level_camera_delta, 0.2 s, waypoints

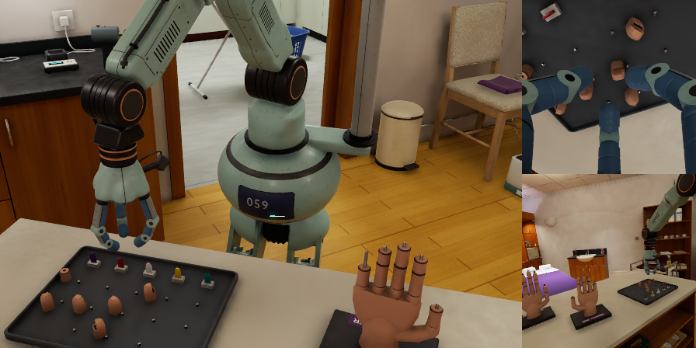R -230 547 769, -3 100 -3, 35 -2 -94, 30, tips 0 -23 147, 20 12 146, -20 12 146. Base. Camera 684, 1 48 88, 100 -1 0

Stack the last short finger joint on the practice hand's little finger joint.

R452518515499512501499i500500500m500500500 B500500500
